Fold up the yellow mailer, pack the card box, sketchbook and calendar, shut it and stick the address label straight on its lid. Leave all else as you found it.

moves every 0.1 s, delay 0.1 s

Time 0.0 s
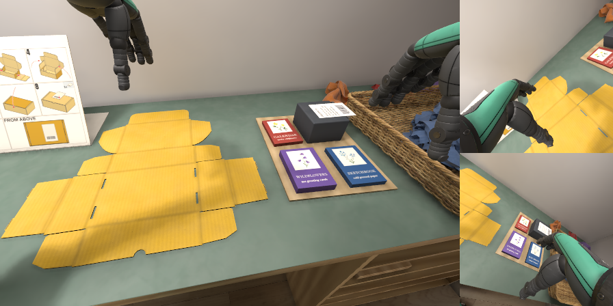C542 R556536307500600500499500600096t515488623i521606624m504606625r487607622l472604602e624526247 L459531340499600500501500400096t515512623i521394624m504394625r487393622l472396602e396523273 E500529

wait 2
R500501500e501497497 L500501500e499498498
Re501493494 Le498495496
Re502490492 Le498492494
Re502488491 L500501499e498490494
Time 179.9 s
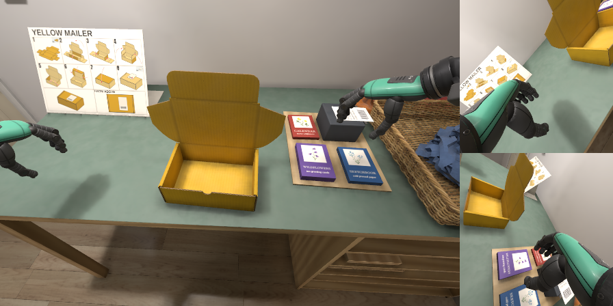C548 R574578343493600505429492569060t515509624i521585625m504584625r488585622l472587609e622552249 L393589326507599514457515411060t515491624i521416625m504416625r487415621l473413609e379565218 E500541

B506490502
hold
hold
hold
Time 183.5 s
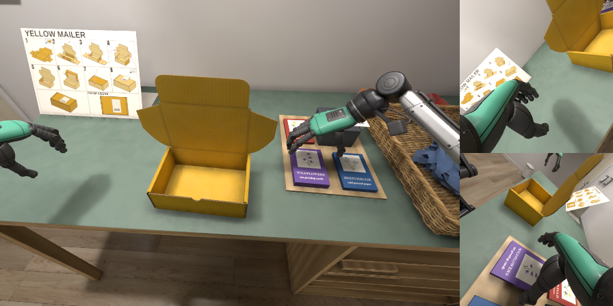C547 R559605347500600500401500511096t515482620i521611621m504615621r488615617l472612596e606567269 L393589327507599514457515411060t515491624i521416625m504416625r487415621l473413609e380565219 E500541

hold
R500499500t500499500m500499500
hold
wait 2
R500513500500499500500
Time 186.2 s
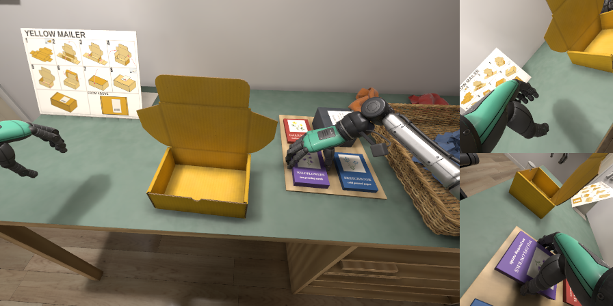C547 R559621347500600500401500510091t516493624i521600626m504600625r488600622l472598606e603572268 L393589327507599514457515411060t515491624i521416625m504416625r487415621l473413609e380565219 E500541

Ri500490501
R500490500r500498500
R500473500500499501500
R500460499e508486503
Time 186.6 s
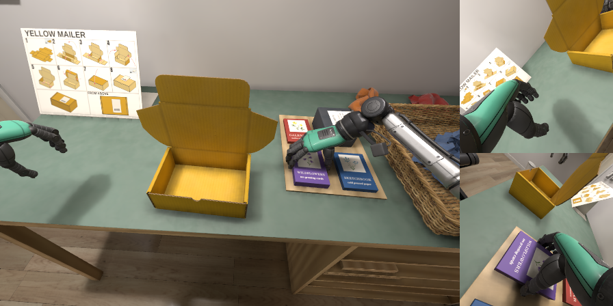C547 R558619347501600500401501510091t515492624i521598625m504599625r488599622l472595607e603571268 L393589327507599514457515411060t515491624i521416625m504416625r487415621l473413609e380565219 E500541

R500456498500500500500
R497458493
R492461484
R487471472
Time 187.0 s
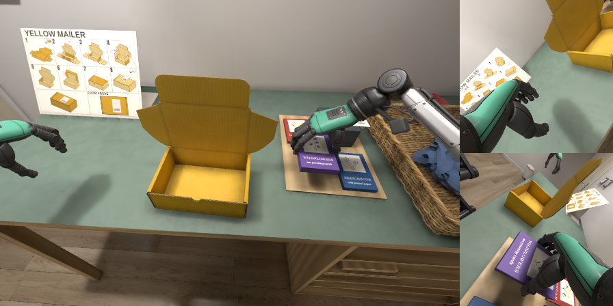C547 R558602346500600500400500510091t515492624i521598625m504599625r488599621l472595607e607566269 L393589327507599514457515411060t515491624i521416625m504416625r487415621l473413609e380565219 E500541

R482484460
R476494455499501500500
R471498455
R464500464
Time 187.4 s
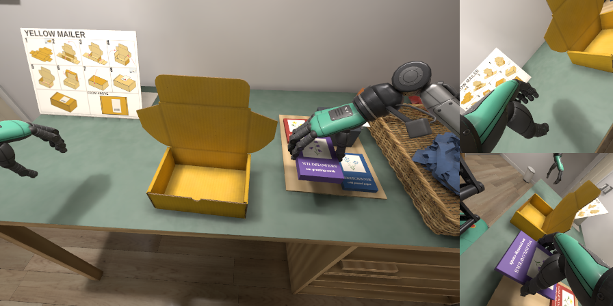C547 R550593331500600501401500511091t515492624i521598625m504599625r488599621l472595607e613564261 L393589327507599514457515411060t515491624i521416625m504416625r487415621l473413609e380565219 E500541

R457501476
R450502489i499490502r500496501
R448502501500501501500
R448502507
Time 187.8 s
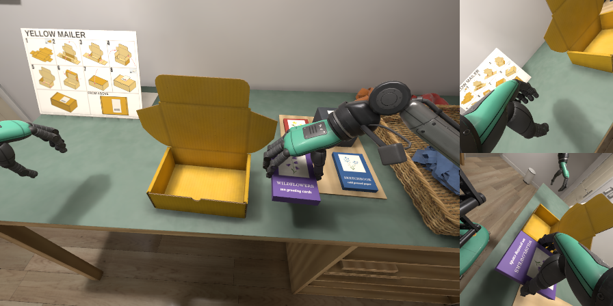C547 R532594320500600500401500511091t515492624i521599625m504599625r488599621l472595607e611567261 L393589327507599514457515411060t515491624i521416625m504416625r487415621l473413609e380565219 E500541

R448502509
R448502509r501498500
R448503509
R448503510
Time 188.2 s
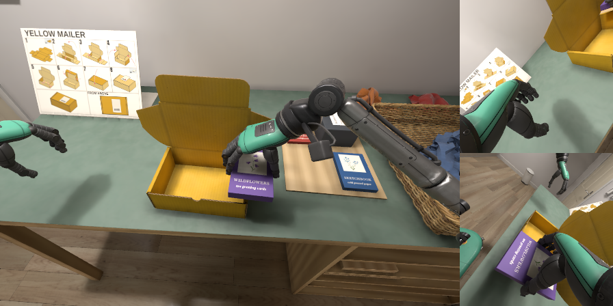C548 R512595323500600500401500512091t515492624i521599625m504599625r487599622l472595607e596573274 L393589327507599514457515411060t515491624i521416625m504416625r487415621l473413609e380565219 E500541

R448503510500501501500
R460502508
R481501504
hold
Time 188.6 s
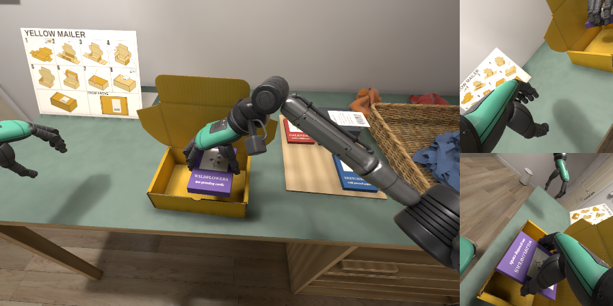C548 R489597327500600499401500512091t515492624i521599625m504599625r488599621l472595607e580575283 L393589327507599514457515411060t515491624i521416625m504416625r487415621l473413609e380565219 E500541

R501499499
hold
R496503504
R489510511
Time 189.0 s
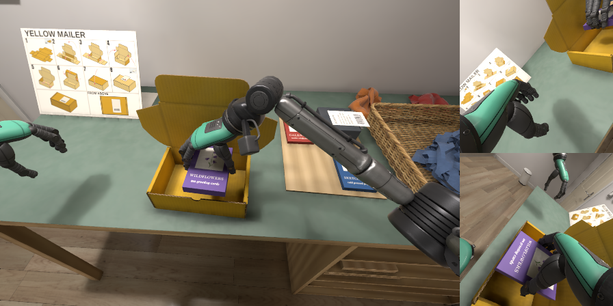C547 R488597327500600500401500512091t515492624i521599625m504599625r488599621l472595607e579575283 L393589327507599514457515411060t515491624i521416625m504416625r487415621l473413609e379565219 E500541

R487519512
R492526509
R497530504
R499532501t499516503i500489502r500497501
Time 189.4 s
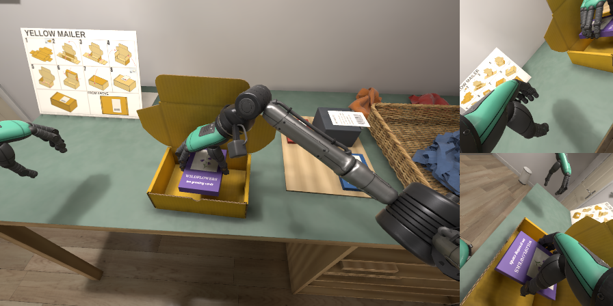C548 R484604331500600500401500512091t515492624i521599625m504599625r488599621l472595607e574576284 L393589327507599514457515411060t515491624i521416625m504416625r487415621l473413609e380565219 E500541

R500529500
R500523500e501504496
R500518500
R500513501
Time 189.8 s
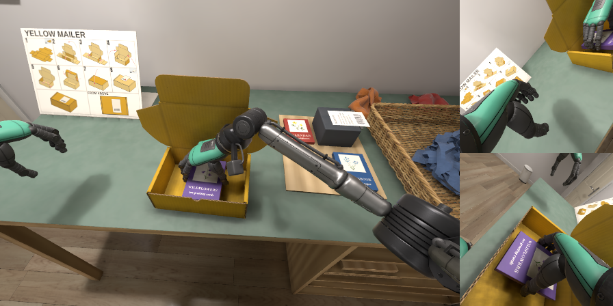C547 R483617331500600500401500512092t515492624i521599625m504599625r488599622l472595607e574580281 L393589327507599514457515411060t515491624i521416625m504416625r487415621l473413609e380565219 E500541

R500509500
hold
hold
hold
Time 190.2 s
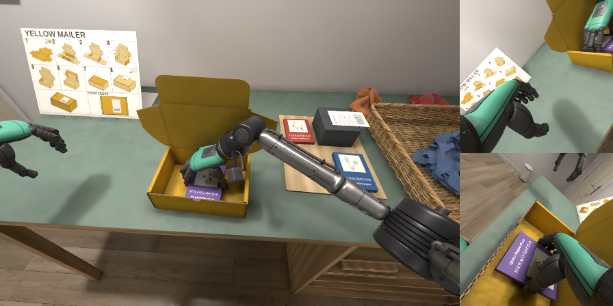C547 R483621331500600500401500512092t515491624i521599625m504599625r488599622l472595607e574581281 L393589327507599514457515411060t515491624i521416625m504416625r487415621l473413609e380566219 E500541

Rt500513502i500492501m500496500r500499500
Rt500504501i500497500m500499500
Rt500499500i500501500m500501500r500501500
Rt500499500i500502500m500502500l500501499
Rt500499500i500501501m500502500r500502500l500502499
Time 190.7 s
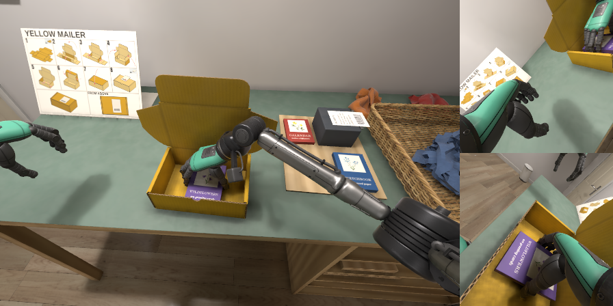C547 R483621331500600500401500512096t515489623i521600625m504600625r488600622l472595607e574581280 L393589327507599514457515411060t515491624i521416625m504416625r487415621l473413609e380566219 E500541

Rt500499500m500502500r500503500l500503499
R500500500t500496498i500506499m500507500r500507499l500506497
Rt500489494i500512495m500512497r500511496l500510494
Rt500491495i500512493r500510496
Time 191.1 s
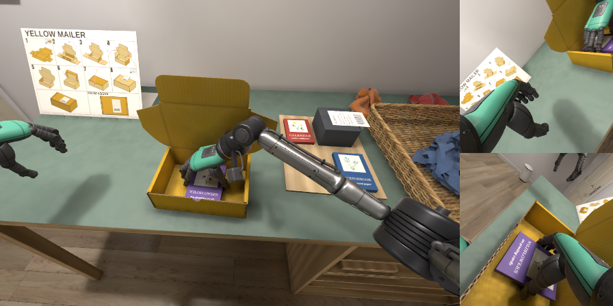C547 R483621332500600500401500512096t515486622i521605625m504605625r488605621l472598605e574581281 L393589327507599514457515411060t515491624i521416625m504416625r487415621l473413609e380565219 E500541

Rt500496498i500507496l500509495
Ri500502498
hold
Rl499504498
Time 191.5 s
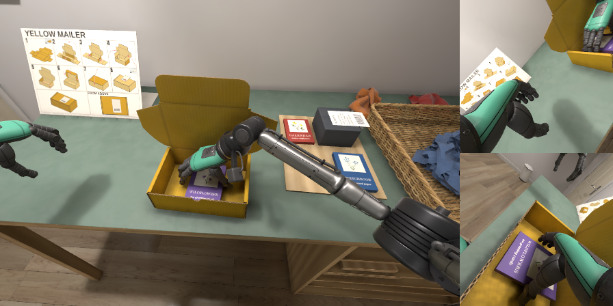C547 R483621331500600500401500512096t515480619i521613620m504613622r487613618l473606601e574581280 L393589327507599514457515411060t515491624i521416625m504416625r487415621l473413609e380566219 E500541

Rt500501499l499503497
Rl499503498
Rt500501500
hold
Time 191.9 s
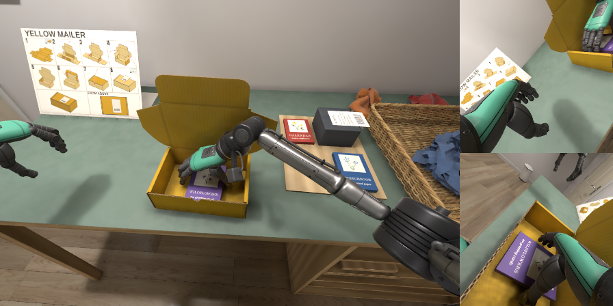C547 R483621331500600500401500512096t515481619i521613620m504613622r487613618l472611598e574581280 L393589327507599514457515411060t515491624i521416625m504416625r487415621l473413609e380566219 E500541

hold
R501481499i500499501m500499500r500499500l500499501
R501463499
R501455499
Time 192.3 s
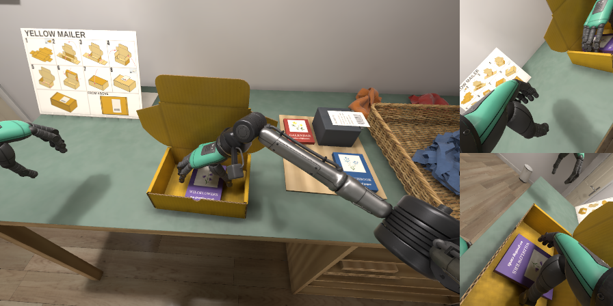C547 R483616331500600500401500512096t515481619i521612621m504613622r487613618l472610598e574580281 L393589327507599514457515411060t515491624i521416625m504416625r487415621l473413609e380566219 E500541

R503456497
R515461490
R529468482
R542480481
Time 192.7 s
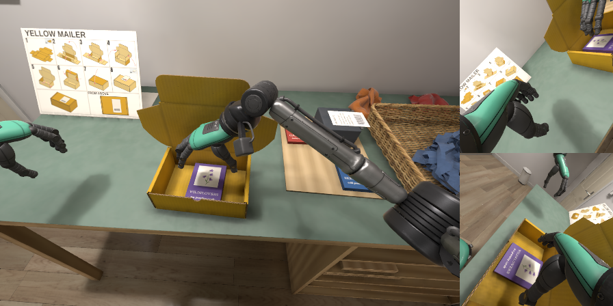C547 R486600330500600500401500513096t515481619i521612621m504612622r487612618l472610598e577575284 L393589327507599514457515411060t515491624i521416625m504416625r487415621l473413609e380565219 E500541

R550490485
R554496489499499499500
R555499491
R555500492
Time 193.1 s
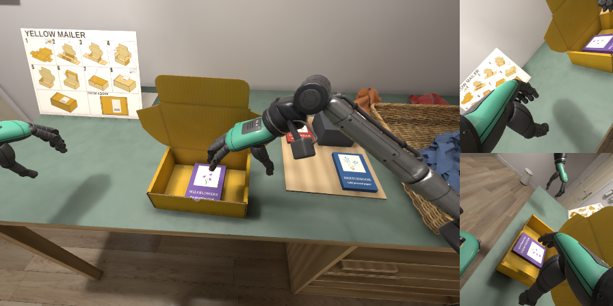C547 R509593323500600500401499512096t515481619i521612621m504612622r487612618l472610598e594573276 L393589327507599514457515411060t515491624i521416625m504416625r487415621l473413609e380566219 E500541

R555500492
R555500491
R555500492500499499500
R554500495e530475468
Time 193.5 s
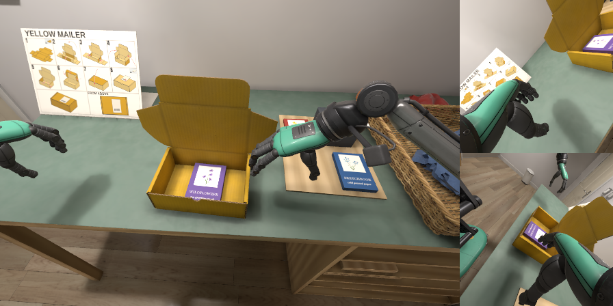C547 R532593319499600500401499512096t515481619i521612621m504612622r487612618l472610598e610568262 L393589327507599514457515411060t515491624i521416625m504416625r487415621l473413609e380566219 E500541

R554500498
R554499506
R553499514
R550499523499499500500
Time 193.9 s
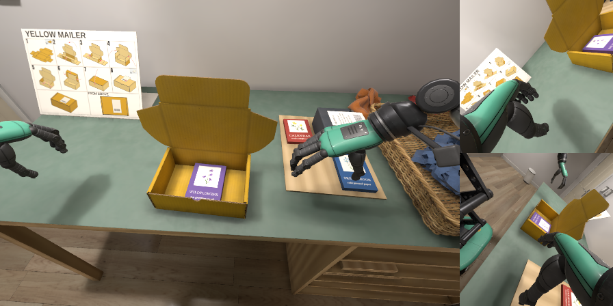C547 R556593320500600501401500512096t515481619i521612621m504612622r487612618l472610598e621558250 L393589327507599514457515411060t515491624i521416625m504416625r487415621l473413609e380566219 E500541

R547498529
R545498532500499499500
R544499533
R543503533
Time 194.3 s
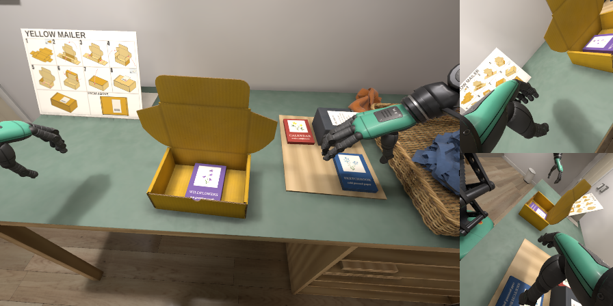C547 R574592331499600500401499510096t515481619i521612621m504612622r487612618l472610598e620558253 L393589327507599514457515411060t515491624i521416625m504416625r487415621l473413609e380566219 E500541

R540510531
R527527522
R514540512
R505531505
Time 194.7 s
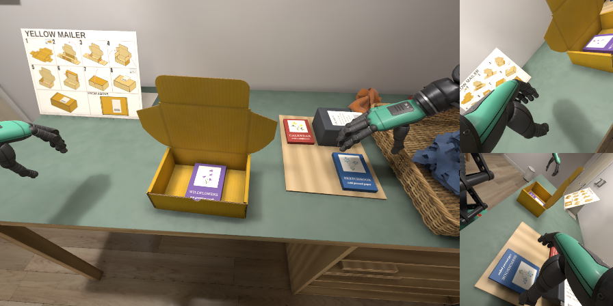C547 R590600343499600499400499510096t515481619i521612621m504612622r487612618l472610598e614560262 L393589327507599514457515411060t515491624i521416625m504416625r487415621l473413609e380566219 E500541

hold
hold
hold
R500513500
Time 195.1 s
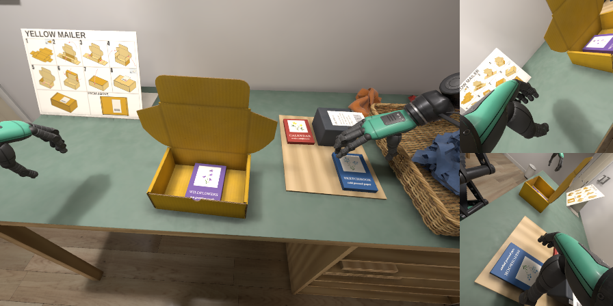C547 R591605344500600500400500510096t515481619i521612621m504612622r487612618l472610598e613562263 L393589327507599514457515411060t515491624i521416625m504416625r487415621l473413609e380566219 E500541

R500527500
R499529500
R499524500
R500520500
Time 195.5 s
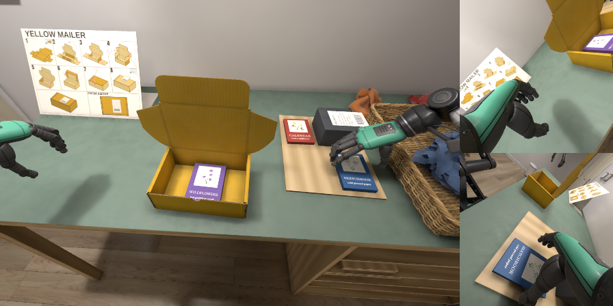C547 R591615344500600499400500510096t515481619i521612621m504612622r487612618l472610598e611565263 L393589327507599514457515411060t515491624i521416625m504416625r487415621l473413609e380566219 E500541

R500516500
R500509500
R500503500
hold
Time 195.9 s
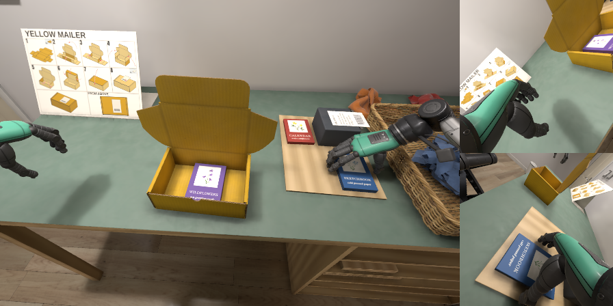C547 R591621344500600499400500510096t515481619i521612621m504612622r487612618l472610598e610567263 L393589327507599514457515411060t515491624i521416625m504416625r487415621l473413609e380566219 E500541

hold
Rt500502501i500495502m500497501r500499501l500493504
Rt500507504i500490504m500491503r500494504l500489507
Rt500511505i500487504m500488503r500490504l500489506
Rt500511504i500490502m500489502r500489502
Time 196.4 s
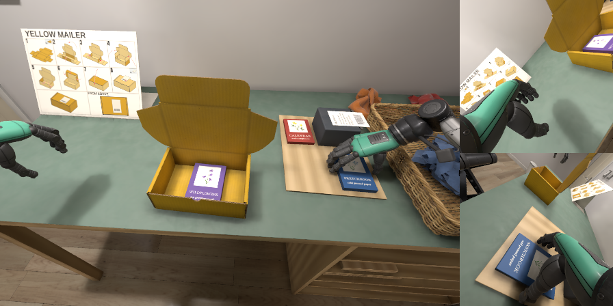C547 R591621344500600500400500510096t515485622i521605624m504607624r488609620l472602604e610567263 L393589327507599514457515411060t515491624i521416625m504416625r487415621l473413609e380566219 E500541

Rt500511502i500493501m500490501r500489501l501496502
Ri500495500m500489500r500488500l500500501
Rt500493498i500499500m500495500r500495500
Rt500505501i500498500m500501500r500501500l500496502
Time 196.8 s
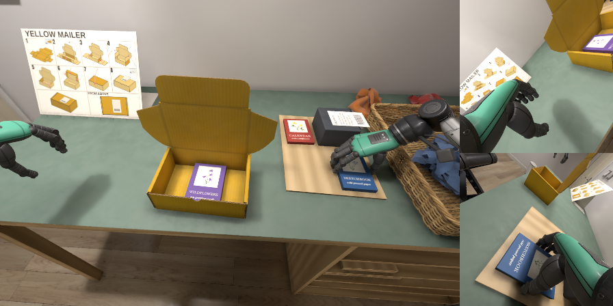C547 R591621344500600500400500510087t515493624i521596625m504596625r487595622l472597606e610567263 L393589327507599514457515411060t515491624i521416625m504416625r487415621l473413609e380566219 E500541

Rt500515503i500496501m500501500r500501500
Rt500522503i500492501m500498500r500498500
Rt501519502i500490501m500494500r500498500
Ri500488501m500493500r500496500
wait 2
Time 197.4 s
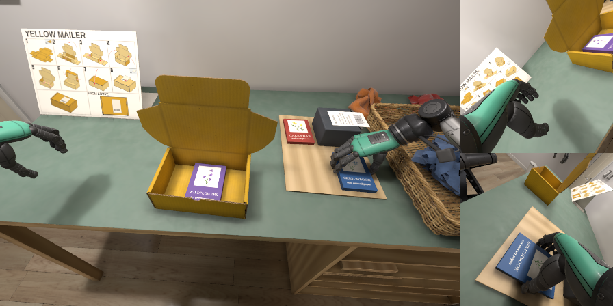C547 R591621344500600500400500510085t515496625i521596625m504596625r487597621l472594608e610567263 L393589327507599514457515411060t515491624i521416625m504416625r487415621l473413609e380566219 E500541

Rr500496501
R500497500
R500482500e506492498
R500464500
R500456499t499518501r500498500
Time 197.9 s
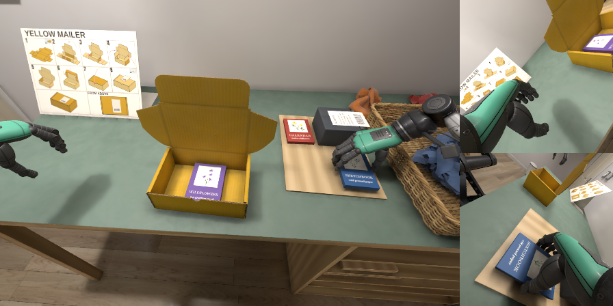C548 R591618344500600500400500510085t516495625i521595625m504596625r487596622l472594608e611566263 L393589327507599514457515411060t515491624i521416625m504416625r487415621l473413609e380565219 E500541

R498455497
R490459491
R480465485
R469478476
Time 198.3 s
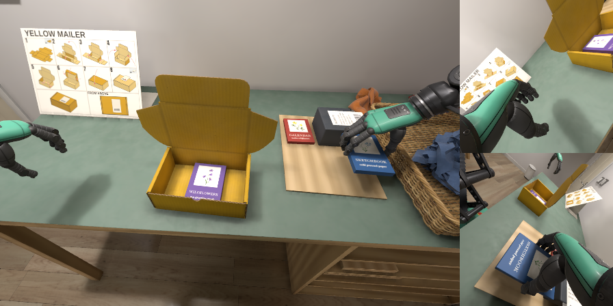C548 R589599343500600500401500510085t515495624i521595625m504596625r487596622l472594608e615560262 L393589327507599514457515411060t515491624i521416625m504416625r487415621l473413609e380565219 E500541

R461490470
R457497467e513493476
R456499467500501501500
R455499469t498518502m501495500
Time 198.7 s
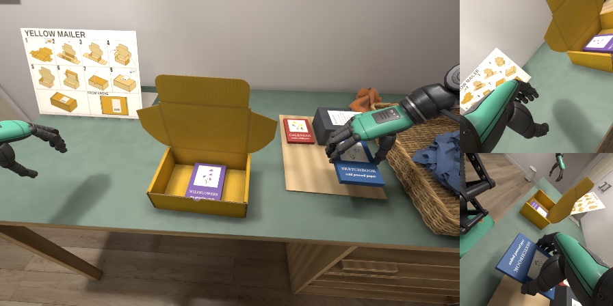C547 R571593329501600500401501510085t515495624i521595625m504596625r487596622l472594608e620558253 L393589327507599514457515411060t515491624i521416625m504416625r487415621l473413609e380565219 E500541

R453499473
R450500481
R448501489499501501500
R447501498
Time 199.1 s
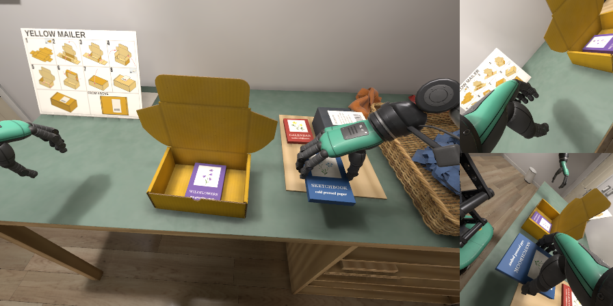C547 R551593319500600500401500511085t514495624i521595625m504596625r487596622l472594608e621558250 L393589327507599514457515411060t515491624i521416625m504416625r487415621l473413609e380565219 E500541

R447502504t501518502i499490501r501497500
R447502507
R448502509
R447502509
